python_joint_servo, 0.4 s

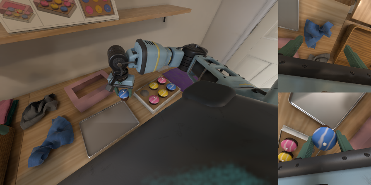R joints 101 39 -79 111 -95 96 -66, 447 -158 125, 1 1 -100, 68 73 1, 57. L joints 126 57 -87 114 105 -101 60, 422 270 256, 0 -1 -100, -1 100 -1, 110. Torso joints 459. Base. Head -35 50. Camera 144 -44 511, 53 -37 -77, -57 -82 0
right.servo_j([1.756, 0.683, -1.386, 1.944, -1.664, 1.682, -1.149])
right.gripper.move(0.057)
left.servo_j([2.201, 0.990, -1.518, 1.994, 1.839, -1.764, 1.045])
left.gripper.move(0.110)
torso.move(0.459)
base.move(0.000, 0.000, 0.000)
head.move(-0.611, 0.873)

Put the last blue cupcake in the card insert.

right.servo_j([1.738, 0.867, -1.364, 1.971, -1.654, 1.676, -1.332])
